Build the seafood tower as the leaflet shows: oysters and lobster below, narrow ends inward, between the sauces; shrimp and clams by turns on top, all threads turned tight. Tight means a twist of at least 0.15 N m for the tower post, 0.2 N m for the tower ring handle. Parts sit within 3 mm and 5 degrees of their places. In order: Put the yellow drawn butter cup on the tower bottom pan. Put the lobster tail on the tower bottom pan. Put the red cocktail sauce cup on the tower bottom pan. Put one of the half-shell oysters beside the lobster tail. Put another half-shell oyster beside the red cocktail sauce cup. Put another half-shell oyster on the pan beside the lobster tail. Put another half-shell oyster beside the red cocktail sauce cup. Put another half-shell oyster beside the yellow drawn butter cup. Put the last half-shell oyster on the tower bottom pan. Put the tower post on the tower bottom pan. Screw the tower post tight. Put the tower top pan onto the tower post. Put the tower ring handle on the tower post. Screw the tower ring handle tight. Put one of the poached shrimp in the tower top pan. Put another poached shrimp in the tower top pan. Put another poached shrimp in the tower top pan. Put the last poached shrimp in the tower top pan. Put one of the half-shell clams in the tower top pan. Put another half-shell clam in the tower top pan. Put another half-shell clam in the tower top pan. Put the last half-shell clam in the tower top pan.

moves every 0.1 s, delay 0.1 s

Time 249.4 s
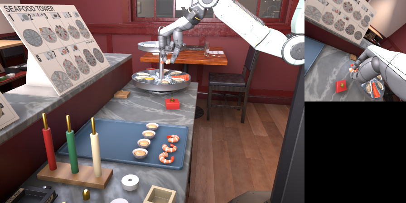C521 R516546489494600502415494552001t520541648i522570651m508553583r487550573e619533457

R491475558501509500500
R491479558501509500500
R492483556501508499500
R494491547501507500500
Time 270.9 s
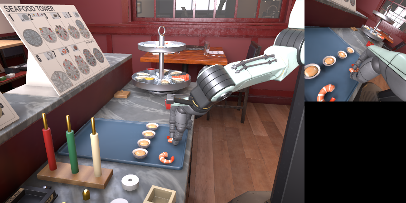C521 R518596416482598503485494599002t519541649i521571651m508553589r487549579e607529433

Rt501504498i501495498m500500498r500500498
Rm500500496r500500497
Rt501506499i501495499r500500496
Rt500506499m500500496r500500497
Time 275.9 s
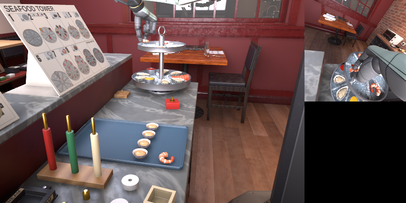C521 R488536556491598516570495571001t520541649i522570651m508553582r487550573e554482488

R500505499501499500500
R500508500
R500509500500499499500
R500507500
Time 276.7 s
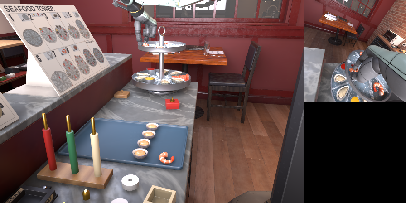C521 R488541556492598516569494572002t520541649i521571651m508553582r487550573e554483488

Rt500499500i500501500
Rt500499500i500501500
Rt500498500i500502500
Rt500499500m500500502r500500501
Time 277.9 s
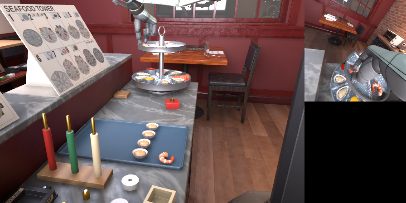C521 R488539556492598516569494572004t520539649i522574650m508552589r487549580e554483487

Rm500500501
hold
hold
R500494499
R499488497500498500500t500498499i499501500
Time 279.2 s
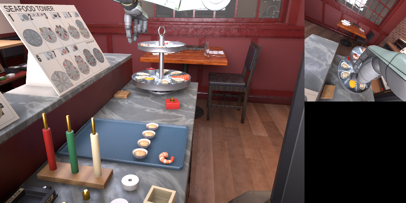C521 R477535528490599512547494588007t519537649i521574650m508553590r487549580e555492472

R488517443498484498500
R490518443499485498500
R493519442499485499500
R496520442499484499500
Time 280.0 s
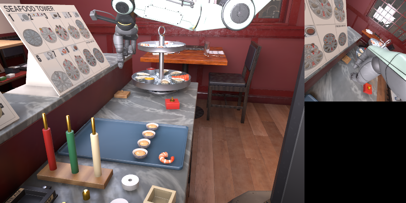C521 R470551478491599505501495600007t519537649i521574650m508553590r487549580e565506449

R511523444499484498500
R514522445499484498500
R516523446499485498500
R518523447499485498500
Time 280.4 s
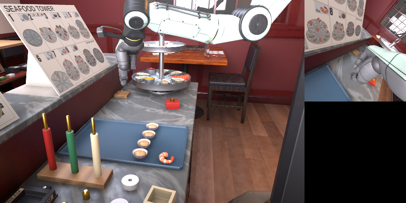C521 R475561453493600503477496597007t519537649i521574650m508553590r487549580e574513440

R521523448500484498500
R524523450500484499500
R527523450500485499500
R529522451500485498500
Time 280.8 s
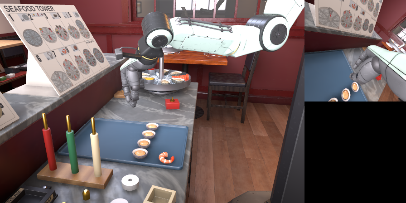C521 R484572429495600502454496589007t519537649i521574650m508553590r487549580e585519434

R530522453500485498500
R531522454499485498500
R531520458499486499500
R529518464500487499500
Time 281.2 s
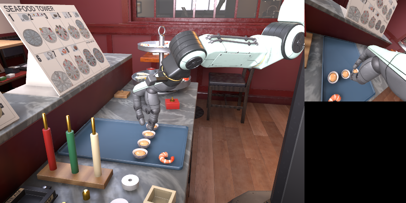C521 R497582408497600502435497576007t519537649i521574650m508553590r487549580e597524430

R521513474500490499500
R513508484500494499500
R506504493
hold
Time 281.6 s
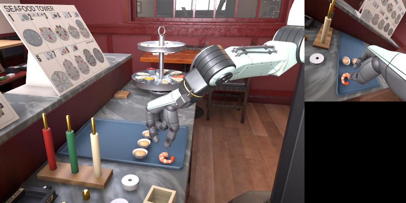C521 R507587396498600502424497565007t519537649i521574650m508553590r487549580e604527429

hold
hold
hold
R500503500
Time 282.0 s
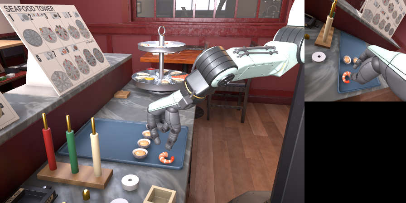C521 R508588395498600502424498565007t519537649i521574650m508553590r487549580e604527429

R500507500
R499512500
R499514500499500500500
R500514500
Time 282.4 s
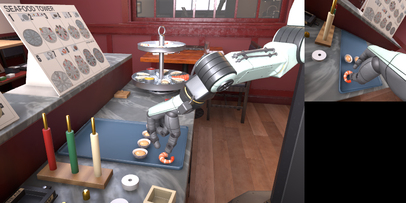C521 R507592395498600502424498565007t519537649i521574650m508553590r487549580e603527429

R501512501500500500500
R500508500
R500504500
hold
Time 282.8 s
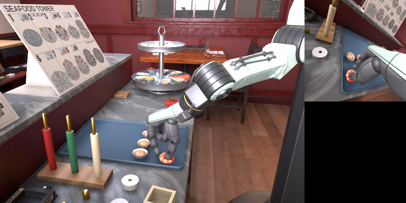C521 R507596395498600501424498565007t519537649i521574650m508553590r487549580e603526428

Rt500501500i500499500
Ri501496500
R500501500
Ri501496500
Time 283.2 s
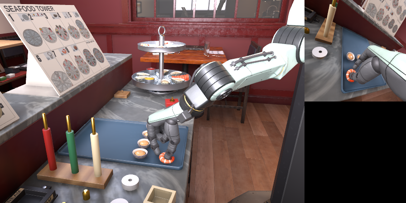C521 R508596395498600501424498565005t520539649i521572650m508553590r487549580e603526428

Ri500496500
Ri500496500
Rt500502499i500499499m500500499
Rt500504499i500498499m500500497r500500497
Rt500506499i500497499m500499496r500500496
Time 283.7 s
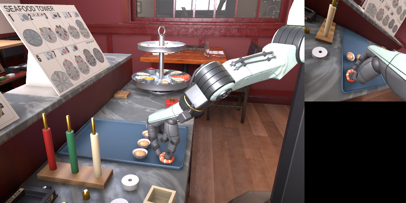C521 R507596395498600501424498565003t519539648i522569650m508553589r487549580e603526428

Rt500505499m500500496
Rm500500496r500500497
Rr500501497
Ri501496499m500500498
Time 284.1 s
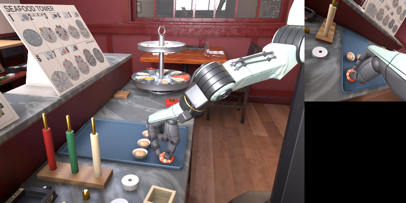C521 R508596395498600501424498565002t519540648i521570650m508553584r487549575e603526428

R500500500
R500495500e500495500
R500487500e500486500
R500479500e500480500
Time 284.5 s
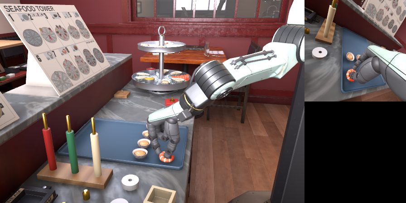C521 R508595395498600501424498565002t519540648i522570650m508553583r487550573e603526428

R500476500e500479500
R500476500e500480500
R500478500e500480500
R500485500e499479500
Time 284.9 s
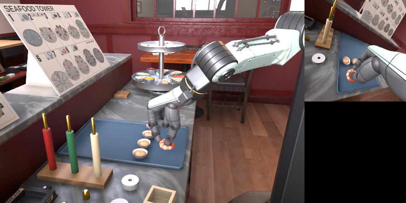C521 R508584395498600501424498565002t519540648i522570650m508553583r487550573e603517429

R500493500e499487499
hold
hold
hold
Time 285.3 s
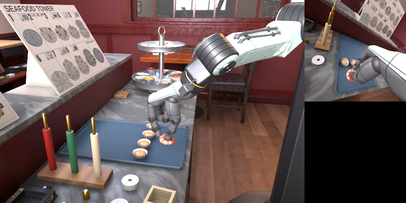C521 R508581395498600501424498565002t519540648i522570650m508553583r487550573e603511428

R500500500
R500499501
R501493504
R502486509
R504478522
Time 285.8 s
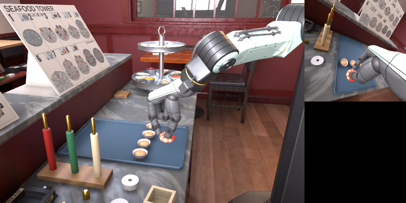C521 R508579397498600501424498565002t519540648i522570650m508553583r487550573e604512429

R505472536500501500500
R507472547500503500500
R509473553500504500500
R510475556501505500500
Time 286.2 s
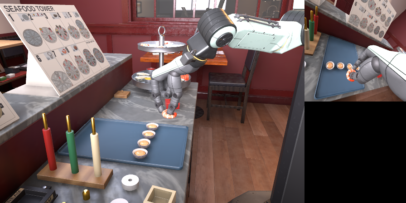C521 R510568413498600501426498567002t519540648i522570650m508553583r487550573e610515437

R509476558501507500500
R509477558501508499500
R510479558501509499500
R509480559501511500500
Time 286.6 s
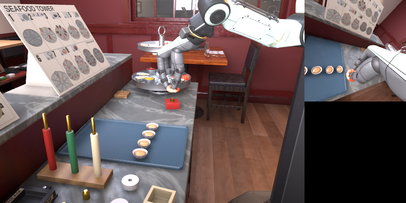C521 R515557438499600501433499574002t519540648i522570650m508553583r487550573e618518446

R509481559501512500500
R510481559501513500500
R510482559501515500500t501503500m500500499
R509483559501516499500
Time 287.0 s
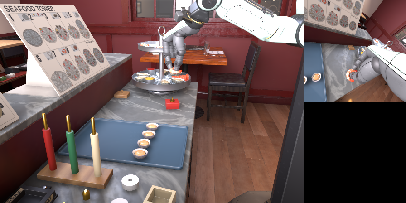C521 R519549464498600501448499585002t519540648i522570650m508553583r487550573e621519450

R508483559501517499500
R509484559501519500500
R509485559501520500500
R509486558501520499500
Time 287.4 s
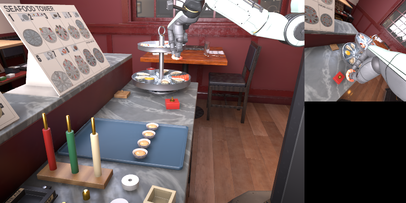C521 R524542490499600501472499596002t520540649i522569650m508553582r487550573e617518454

R509486558502521499500
R509488558502523499500
R508489557501524500500
R508490556501524500500
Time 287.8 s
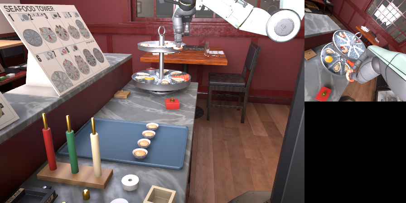C521 R528536515500600501504499600002t520540649i522569650m508553582r487550573e607516460

R509491556501525499500
R509493556501526499500
R508496554501526500500
R507500547501523500500
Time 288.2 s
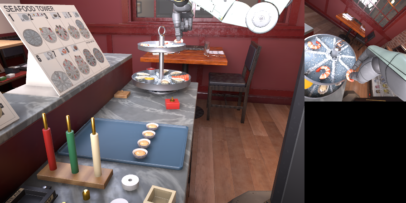C521 R532533539501600501541499591002t520540649i522569650m508553582r487550573e595510472

R506505538501520500500
R504508524501514499500
R502508512501509499500
R500505503501504500500
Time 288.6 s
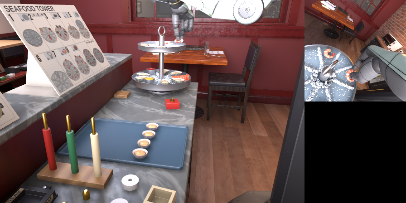C521 R534536553502600501563498577002t520540649i522569650m508553582r487550573e588503482

R500501500
hold
hold
hold
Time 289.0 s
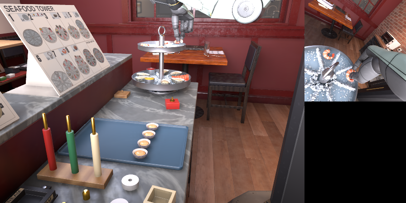C521 R534536554502600501565498576002t520540649i522569650m508553582r487550573e587502483

R500503500500498500500
R500506500500496500500
R500508500500496500500
R500509500500497500500
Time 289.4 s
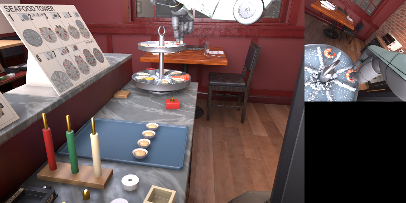C521 R534538554502600501562498578002t520540649i522569650m508553582r487550573e588503482

R500508500500498501500
R500505500t500503499i500497499
R500502500t500501500i500499500
Rt500499500i500501500
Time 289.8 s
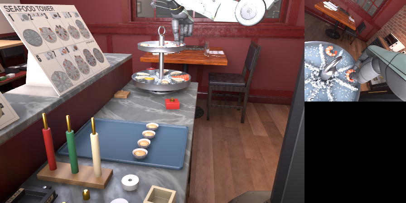C521 R534541554501600501560498580002t520540649i522569650m508553582r487550573e590504482

hold
Rt500499500i500501500
Rt500499500i500501500
Rt500498500i500502500
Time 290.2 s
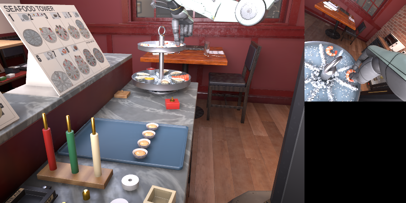C521 R534541554501600501560498580004t519538649i522571650m508553582r487550573e589504482

Rt500500499m500500503r500499503
Rt500501500i499502500m500499504r500499504
R500497500t500502500m500499504r500499505
R500495500m500500503
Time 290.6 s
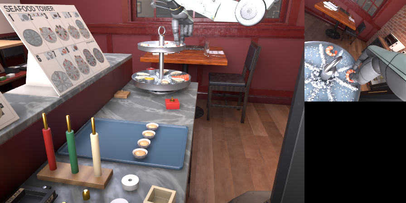C521 R534541554501600501560498580005t519538649i521573650m508552585r487549577e589504482

R500493500m500500503r500500502
R500493500
Rm499501502r500500501
R500499500
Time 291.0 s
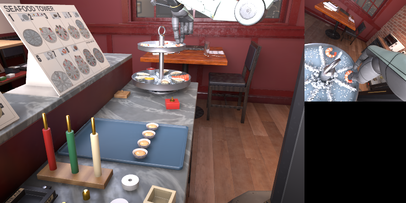C521 R534538554501600501560498580004t519539649i521573650m508552589r487548579e589504482

hold
hold
R500493499500498500500
R501486498500496500500t500499500i500501500
R502484491500491500500t500496500i500504500
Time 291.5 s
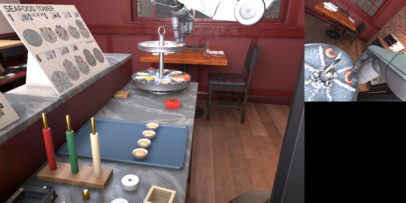C521 R534537554501600501559498581005t519539649i521573650m508553590r487548580e589504482

R503485482500486499500t500492500i499508500
R504491468501481500500t500490500i499510500
R504498456500477500500t500489500i498511500
R503505449500476500500t500490500i499510500
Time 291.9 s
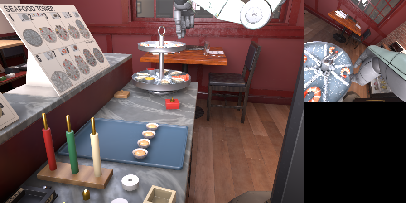C521 R535531546501600502542498591015t519532649i521580650m508553590r487548580e595508476

R501511447500476500500
R498516446500476500500t500497500
R495519445500477500500
R492522445499479500500
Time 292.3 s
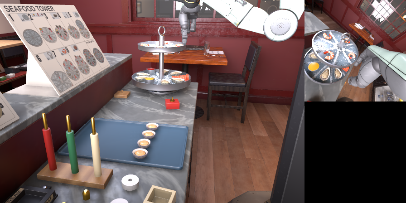C521 R535535523500600503506497600029t519523649i520590650m508553590r487548580e610516463

R489524445499481500500
R485526446499483500500
R483528447499485500500
R480530448499488500500
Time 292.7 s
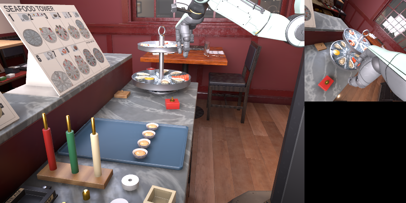C521 R530545499500600504476496597030t519523649i520590650m508553590r487548580e621519455

R477531449499490501500
R474532451499492501500
R473533453499495501500
R471535456
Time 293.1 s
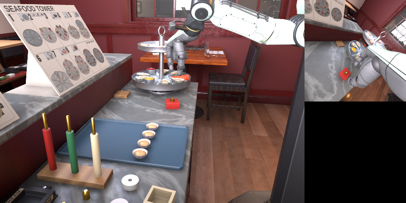C521 R521558477499600504461496592030t519523649i520590650m508553590r487548580e621519452

R470537459
R471537464499501500500
R476535470499503500500
R485528482499504501500
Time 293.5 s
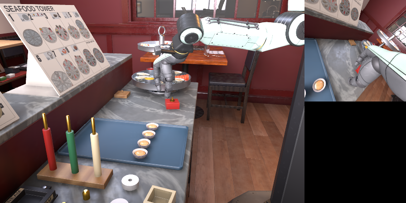C521 R508574459499600504460496592030t519523649i520590650m508553590r487548580e610516447

R492519492
R497509498499501501500
hold
hold
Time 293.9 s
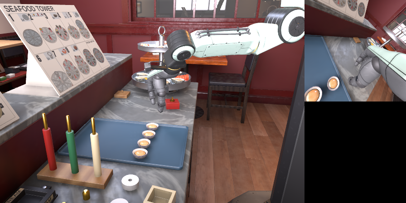C521 R504583454499600503463496593030t519523649i520590650m508553590r487548580e603514445

hold
hold
R499503495
R498506490
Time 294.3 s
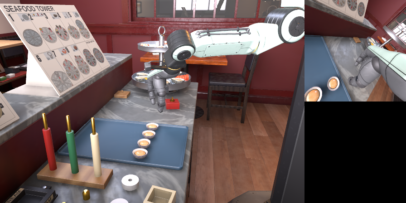C521 R504583454499600503463497593030t519523649i520590650m508553590r487548580e603514445

R496508482
R494509476
R493509475
R494510477
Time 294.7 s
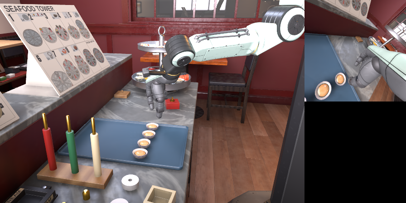C521 R502586447498600503463496593030t519523649i520590650m508553590r487548580e599512442

R496512482
R498513489
R499514495
R499512498
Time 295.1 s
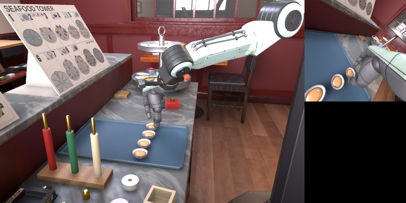C521 R500592439499600503464496593030t519523649i520590650m508553590r487548580e594510438

R500509500
R501505501
R500502500
hold
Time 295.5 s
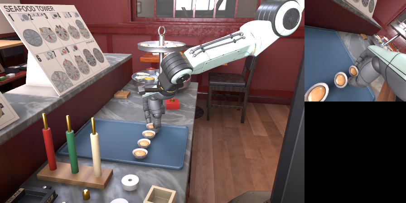C521 R500596438498600503463497593029t519523649i520589650m508553590r487548580e592509437

hold
Rt500504500i499498500
Rt500507500i500494500
hold
Rt500506500i500494500
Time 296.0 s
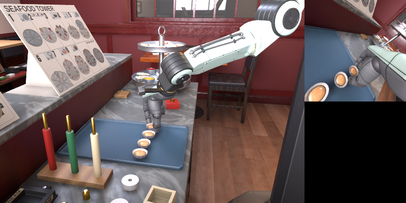C521 R500596438499600503463497593025t519526649i520587650m508553589r487548580e592508437

Rt500501500i500498500
Rt500504499i500495499m500500499r500500499
Rt501508498i501491498m500500496r500500496
hold
Rt501509498i501491498m500500496r500500496
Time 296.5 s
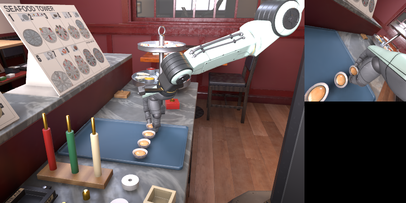C521 R500596438499600503463497593020t519529649i520583650m508553587r487548577e592508437

Rm500500496r500500497
Rr500500497
Rm500500496r500500497
Rm500500496r500501497
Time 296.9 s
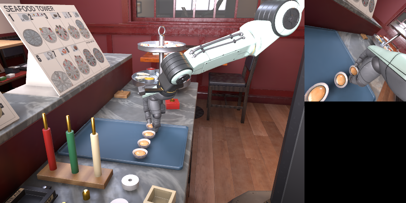C521 R500596438499600503463497593019t520530649i520583650m508553582r487548573e592508437

R500499500
R500492501t500508499m500500497r500501497
R500484502500499499500m500501497
R500474505500496499500
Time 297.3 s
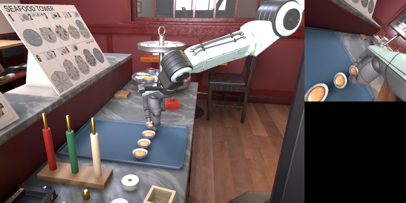C521 R500593438499600503463497593020t519529649i520583650m508553578r487550570e592509437

R500465510499494500500r500502498
R499460519499493500500
R498458529500491500500
R497458536499490499500
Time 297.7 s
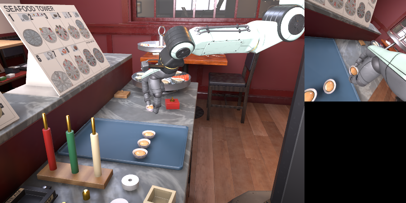C521 R500578445499600502454498589020t519529649i520583650m508554576r487552567e599513441

R497459543499490499500
R496461547499489499500
R496464550499489499500
R497467552499490499500
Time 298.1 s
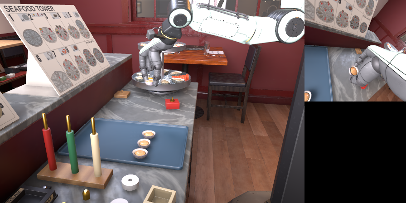C521 R498560464500600499440501580020t519529649i520583650m508554576r487552567e605515449

R497469554499490499500
R496471554499489499500
R495473555500489499500
R495474556500490499500
